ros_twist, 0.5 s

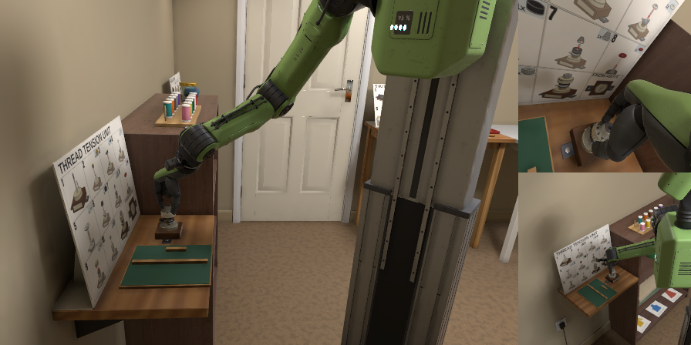R 319 -493 90, 0 -1 -100, 2 -100 1, 18, tips 15 24 124, 16 71 125, 6 43 74, -10 40 66. Base. Camera 849 269 516, -72 -61 -34, -66 75 4

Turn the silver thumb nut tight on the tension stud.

twist: {linear: {x: -0.031, y: 0.029, z: 0.001}, angular: {x: 0.03, y: 0.00, z: 0.01}}
gripper: {position: 0.019}
thumb: {thumb_x: 0.000, thumb_y: 0.000, thumb_z: 0.000}
index: {index_x: -0.001, index_y: -0.002, index_z: 0.000}
middle: {middle_x: 0.000, middle_y: 0.000, middle_z: 0.000}
ring: {ring_x: 0.000, ring_y: 0.000, ring_z: 0.000}
cmd_vel: {linear: {x: 0.000, y: 0.000}, angular: {z: -0.002}}
